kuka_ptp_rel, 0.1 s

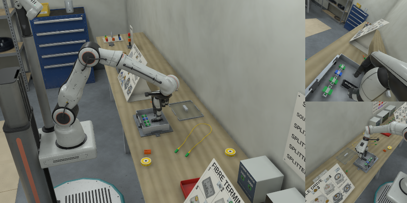R joints 13 22 98 12 90 -143, 556 20 56, -6 4 -100, 2 100 3, 24, tips 21 35 177, 22 98 179, 9 62 97, -14 58 85, -30 56 78. Torso joints 405. Base. Camera 189 -1406 952, 21 85 -48, 97 -25 -4

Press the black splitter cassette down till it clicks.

PTP_REL {A1 0.59, A2 0.92, A3 -0.16, A4 1.61, A5 2.02, A6 -2.95}
GRIP(24.9)
SET_middle({middle_x 0.7, middle_y 0.0, middle_z 2.1})
